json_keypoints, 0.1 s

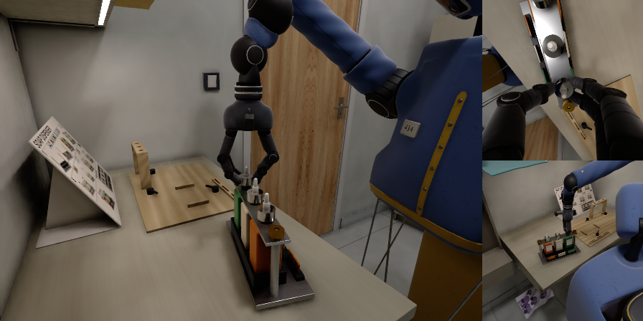R 618 -10 175, 1 0 -100, 97 -23 1, 23, tips 0 -23 176, 15 22 177, -15 22 177. Base. Camera 733 552 401, -17 -93 -31, -98 18 0
{"arm": {"points": [616.5, -9.8, 295.2, 596.7, -5.0, 175.0, 638.5, -15.0, 175.4], "thumb": [0.0, -23.5, 175.9], "index": [15.2, 21.6, 177.1], "middle": [-15.2, 22.4, 177.4]}, "base": [0.0, 0.0, 0.000]}

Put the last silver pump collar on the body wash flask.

{"arm": {"points": [617.5, -9.1, 294.5, 606.6, -1.9, 174.4, 630.2, -17.2, 174.7], "thumb": [0.0, -16.4, 172.9], "index": [15.2, 18.7, 176.1], "middle": [-15.2, 15.4, 175.4]}}
